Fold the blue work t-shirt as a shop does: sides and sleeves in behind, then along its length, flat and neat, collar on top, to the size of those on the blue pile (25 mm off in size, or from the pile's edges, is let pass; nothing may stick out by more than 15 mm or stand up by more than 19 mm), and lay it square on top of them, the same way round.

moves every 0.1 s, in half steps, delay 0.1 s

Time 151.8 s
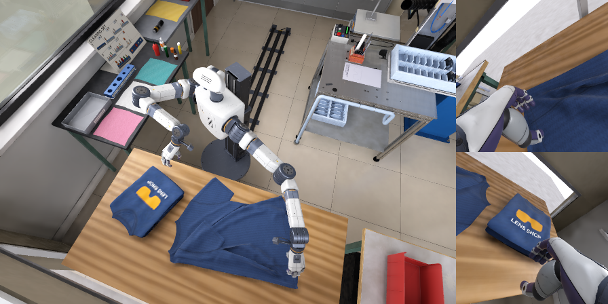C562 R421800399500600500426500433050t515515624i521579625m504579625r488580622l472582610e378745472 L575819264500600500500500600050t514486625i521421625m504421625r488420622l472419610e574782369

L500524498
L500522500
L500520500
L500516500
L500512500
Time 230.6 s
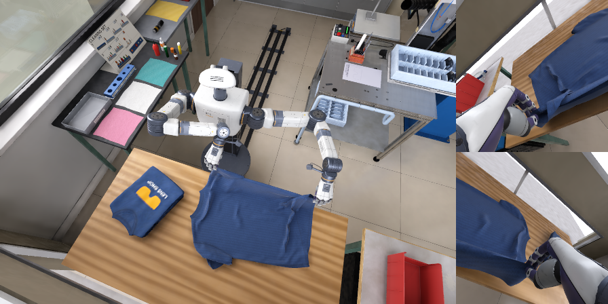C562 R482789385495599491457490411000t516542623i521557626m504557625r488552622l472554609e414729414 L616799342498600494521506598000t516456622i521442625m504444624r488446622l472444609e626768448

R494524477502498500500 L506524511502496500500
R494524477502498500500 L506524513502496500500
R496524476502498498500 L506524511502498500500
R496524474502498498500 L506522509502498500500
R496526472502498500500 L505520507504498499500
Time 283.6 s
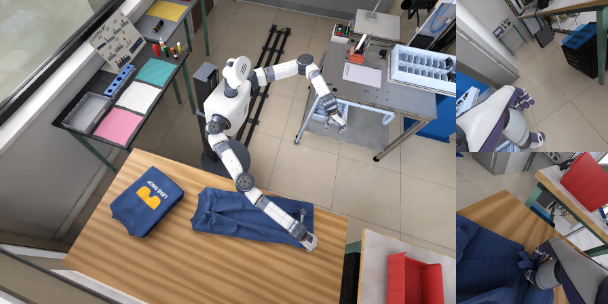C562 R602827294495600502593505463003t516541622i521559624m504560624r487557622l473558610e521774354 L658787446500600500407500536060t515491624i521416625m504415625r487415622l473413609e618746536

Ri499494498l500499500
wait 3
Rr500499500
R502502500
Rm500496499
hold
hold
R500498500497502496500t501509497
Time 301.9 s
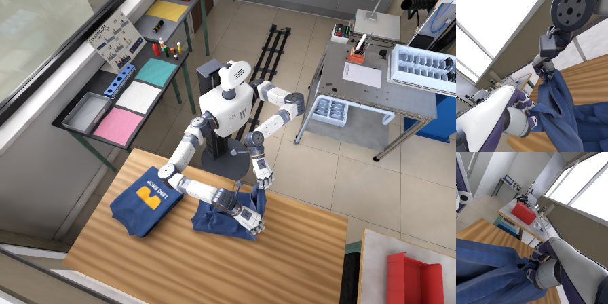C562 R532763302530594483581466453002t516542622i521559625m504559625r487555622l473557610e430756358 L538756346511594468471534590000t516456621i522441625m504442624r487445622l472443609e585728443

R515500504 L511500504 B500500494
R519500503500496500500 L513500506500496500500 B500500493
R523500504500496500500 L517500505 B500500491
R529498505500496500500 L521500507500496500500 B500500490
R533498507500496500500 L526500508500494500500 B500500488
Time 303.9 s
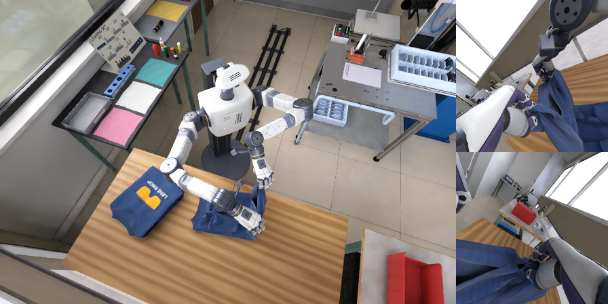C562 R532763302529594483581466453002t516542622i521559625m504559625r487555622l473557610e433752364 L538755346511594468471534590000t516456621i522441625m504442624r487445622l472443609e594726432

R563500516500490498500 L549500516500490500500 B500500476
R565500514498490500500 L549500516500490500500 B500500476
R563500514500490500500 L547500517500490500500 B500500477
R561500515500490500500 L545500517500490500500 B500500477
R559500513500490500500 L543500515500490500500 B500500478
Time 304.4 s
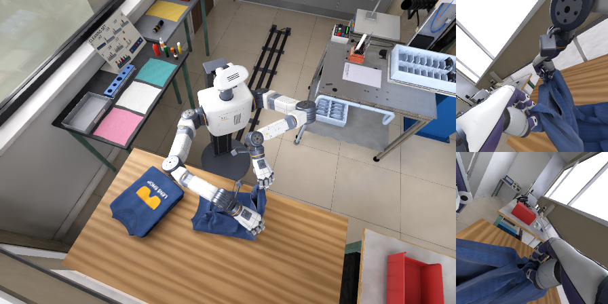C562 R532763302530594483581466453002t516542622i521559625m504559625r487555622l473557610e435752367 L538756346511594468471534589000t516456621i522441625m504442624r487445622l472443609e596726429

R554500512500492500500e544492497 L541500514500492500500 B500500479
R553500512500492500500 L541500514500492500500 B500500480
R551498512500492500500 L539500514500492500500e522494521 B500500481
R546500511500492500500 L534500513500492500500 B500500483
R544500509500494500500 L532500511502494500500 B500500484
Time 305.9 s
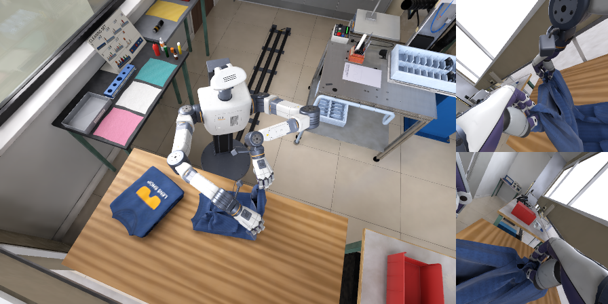C562 R531763302530594483581466453002t516542622i521559625m504559625r487555622l473557610e440751373 L538756346511594467472534590000t516456621i522441625m504442624r487445622l472443609e600727423

R500500500 L500500500
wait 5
R498500500 L498500500
R494498501 L494498503
R486498502 L486498504
R480498503 L479496505500502500500
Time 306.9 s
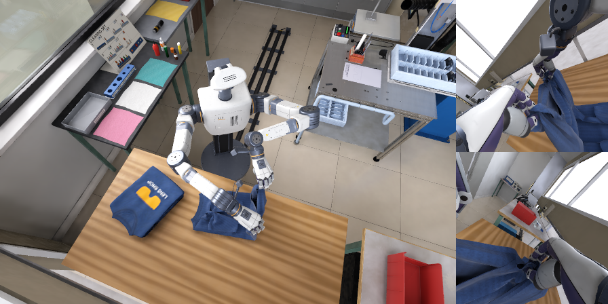C562 R531763302530594483582466453002t516542622i521559625m504559625r487555622l473557610e440751373 L538756346511594468471534589000t516456621i522441625m504442624r487445622l472443609e600727422

R472498504 L471496507
R466498503 L465498508
R460500504 L457500511500502500500
R456504505 L451504512500504500500
R452512506500502500500 L449512512
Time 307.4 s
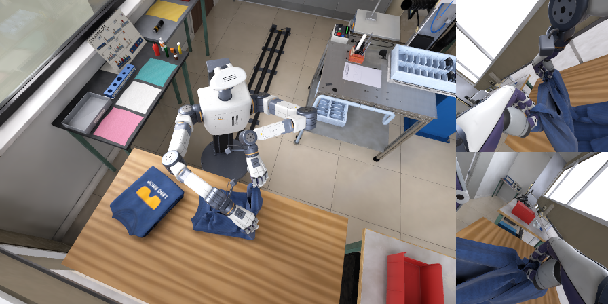C562 R524762303530594483582466453002t516542622i521559625m504559625r487555622l473557610e433752374 L530755348510594467472534590000t516456621i522441625m504442624r487445622l472443609e595726420

R451520508 L447522510500504500500e465494481
R449530508 L445534511
R448538506 L445544511500504500500
R450546506e447524512 L447552510
R450550506 L449558510500504500500
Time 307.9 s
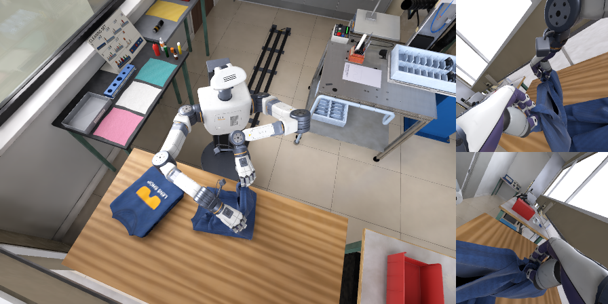C562 R511768305530594482581466453002t516542622i521559625m504559625r487555622l473557610e420757375 L516762351509594467475534590000t516456621i522441625m504442624r487445622l472443609e586725414

R450554506 L447560510
R450556506500502500500 L445562511500504500500e457516472
R452554506 L447560508500504500500e455516475
R451554508 L449560510e455520475
R453550508 L449556510500504502500e454524477
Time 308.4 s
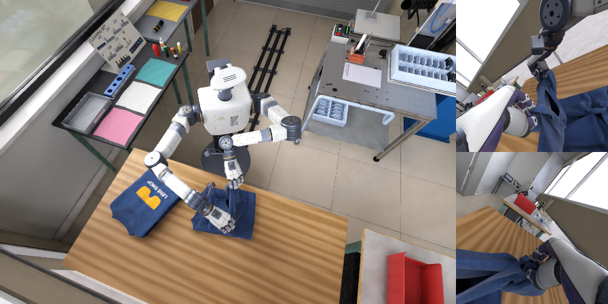C562 R499781307529594482581465452002t516542622i521559625m504559625r487555622l473557610e407764379 L503777353509594467478535591000t516456621i522441625m504442624r487445622l472443609e575730407

R453546508 L449552510
R455542507 L449548510500504500500
R453542508500502500500 L451548510
R453542508 L449548508500504500500t501492497e456544477
R454542505 L451548508e461572472
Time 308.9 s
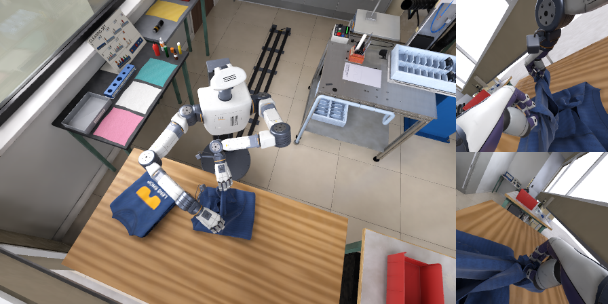C562 R486794309529594482580465451002t516542622i521559625m504559625r487555622l473557610e394772386 L489791356507594466480534592000t516456621i522441625m504442624r487445622l472443609e561739401

R457544507 L451550510500504500500e463588471
R456544505502502500500 L453550509i499508497e462588478
R457542507 L453548509500502500500e461572486
R459542509 L455548507500502500500e460572490
R460540506 L459546507e465556495
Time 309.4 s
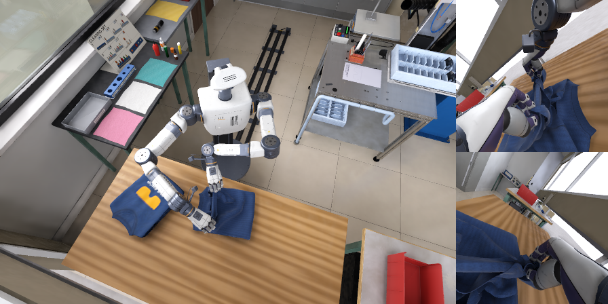C562 R476804310529594482580466450002t516542622i521559625m504559625r487555622l473557610e389776391 L478803358507594467482534592000t516456621i521441625m504442624r487445622l472443609e553756396

R464540504e481514519 L462546506500502500500e465554499
R470540505e484512517 L468542505e471556498
R476528502 L474532504e476552502
R482526503 L481528505e480546503
R486518502 L484520503e488538504
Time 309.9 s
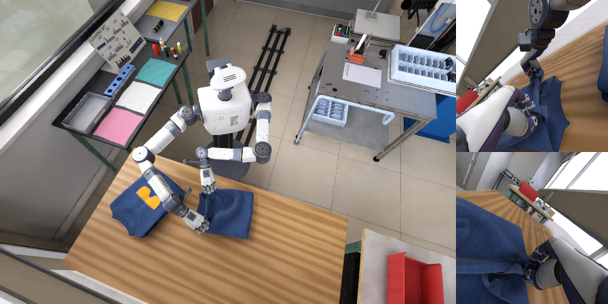C562 R467814312529594482580466450002t516542622i521559625m504559625r487555622l473557610e384779396 L469814359506594467483534593000t516456621i521441625m504442624r487445622l472443609e545770396

R490512502 L490514502
R492510501 L494510503
hold
L498502500
hold
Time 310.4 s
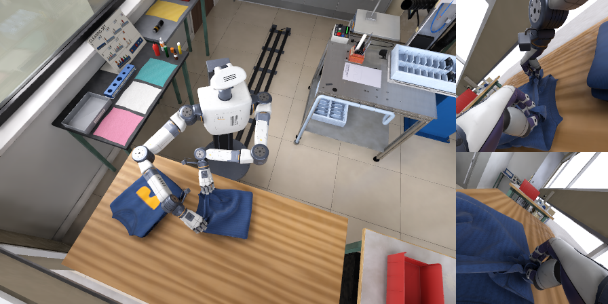C562 R465817312529594482580466450002t516542622i521559625m504559625r487555622l473557610e383780397 L466817360506594467483534593000t516456621i521441625m504442624r487445622l472443609e542775396

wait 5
R500498500
hold
hold
hold
hold
R496506501500500502500 L496506501
R494512501501500504500 L492512501502500502500
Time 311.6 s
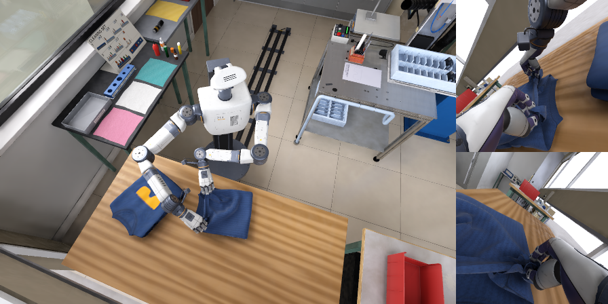C562 R465817312529594482580466450002t516542622i521559625m504559625r487555622l473557610e383780397 L466817360506594467483534593000t516456621i521441625m504442624r487445622l472443609e542775396

R492514501503500506500 L492514501504500501500
R494510499 L494510499506500501500
R498504498503500504500 Lt501493498i499507498m501503500
R500500500t500509497
Rt500505499i500495499m500497499r500501500l500502500 L500498500502500500500t500497499i500505498m500501500r500499500l500498500
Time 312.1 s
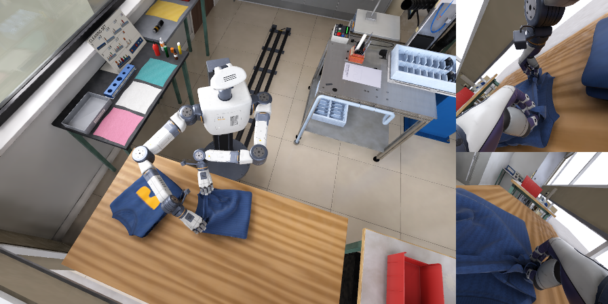C562 R463819312526595484581470450002t516542622i521558625m504559625r487555622l473557610e383780397 L465820360505595470483531594000t516456622i521441625m504442625r487445622l472443609e541777397

R500498500t499494501i500502500m500502500r500507500l500506500 L500496500t499507501i500499499m500496500r500493500l500493500
R500496500500500502500t499488502i500506500m500505500r500508499l499509500 L500496500t499514502i500495500m500494500r500491500
R500494500t499487502i500507501m500506500r500509500l500509500 L500496500502500502500t499514503i500494501m500494501r500492500l500493500
R502494500t499487501i500508501m500507500r500508500l500508500 L500494500t500513502i500492501m500493501r500492500l500492500
R500494500502500502500t500493500r500506500l500506500 L500494500l500493500
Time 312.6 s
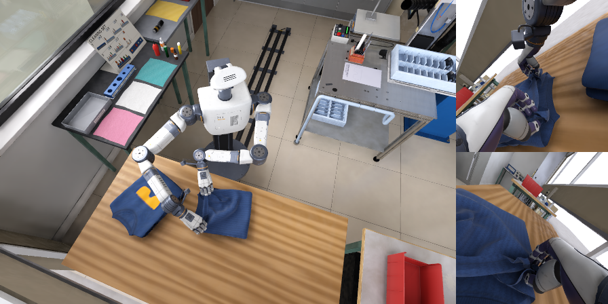C562 R463818312525596484581470450020t515530624i521565625m504565625r487564622l472566610e383779396 L465819360505596471483529594019t515470624i521436625m504436625r487436622l472435609e541777397

R500492500t500494500i500506500m500506500r500507500l500507500 L500494500t500507500i500494500m500493500r500493500l500492500
R500492500t500496500 L500492500502500500500t500503500i500497500m500497500r500497500l500496500
R500492500500500502500t500494500i500506500m500506500r500506500l500506500 L500492500t500506500i500494500m500494500r500494500l500494500
R500492500t500495500i500505500r500505500 L502490500502500500500t500504500i500496500m500496500r500496500
R502488500503500504500t500495500i500505500m500505500r500504500l500504500 L502488498502498502500t500505500i500495500m500495500r500495500l500495500
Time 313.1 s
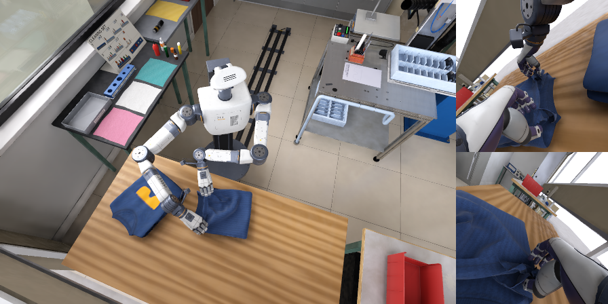C562 R463816312524596485582472449038t515521624i521573626m504573625r487574622l472576610e384778396 L465817360505596472483528594037t515479625i521427626m504427626r487427622l472425610e542776396

R504484499503498504500t500496500i500504500m500504500r500504500l500504500 L504484497504496501500t500504500i500497500m500497500r500497500
R508480499503498504500 L506480499504496501500t500504500i500496500m500496500r500497500l500497500
R508478499503498504500t500496500i500503500m500503500r500503500l500503499 L508476499504496501500t500504500i500496500m500496500r500496500l500496500e502482498
R510472498503498504500r500502500 L510472496504494501500e506468497
R512468498503498504500t500497500i500503500m500503500r500503500l500503500e509492493 L512468496506494501500t500504500i500497500m500497500r500496500l500497500e506454497
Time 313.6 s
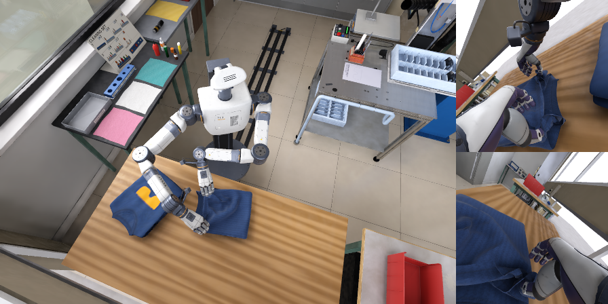C562 R465812312521597488583476450049t515515624i521579626m504579625r487579622l472581609e385777394 L466812360505597476480525595049t515485625i521421626m504421626r487421622l472419610e542774396

R514466496501498506500e514480486 L514466498506496499500e510446498
R514468496503498506500 L514466498504496499500e508446501
R508478499 L508476499e506464501
L502490500502498502500
hold
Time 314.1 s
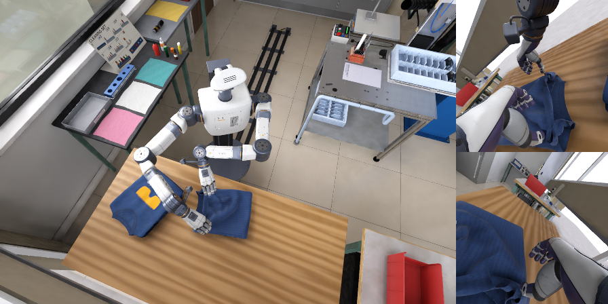C562 R467805312518598490585480451053t515513624i521581626m503581625r487581622l472584609e388773391 L469805359505598479476521595054t514488625i521419626m504419626r487418622l472417610e544763396

R500502500
hold
B500500505
B500500519
B500500535
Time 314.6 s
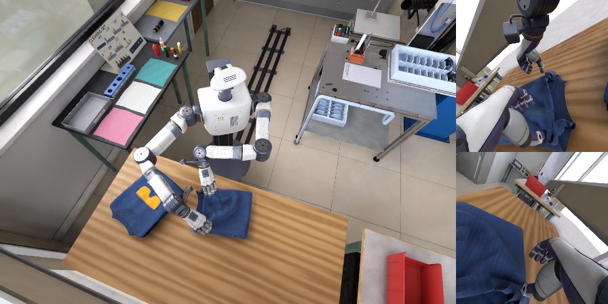C562 R469805311518598490585479452053t514513624i521581626m503581625r487581622l472584609e389773390 L470805359505598480475521595054t515488625i521419626m504419626r487418622l472417610e544763396

B500500543
B500500537
B500500521
hold
hold
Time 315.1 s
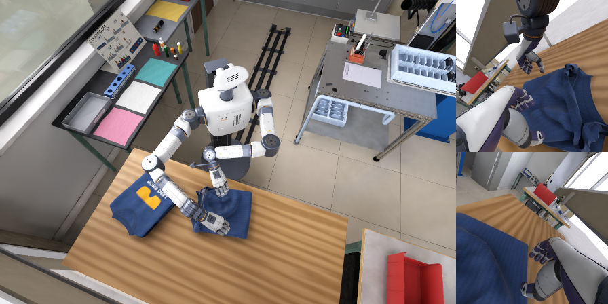C562 R490805310519598492590480462053t514513624i521581626m503581625r487581622l472584609e401773378 L485805357507598481464521591054t515488625i521419626m504419626r487418622l472417610e555763403

hold
hold
L502500500
hold
hold
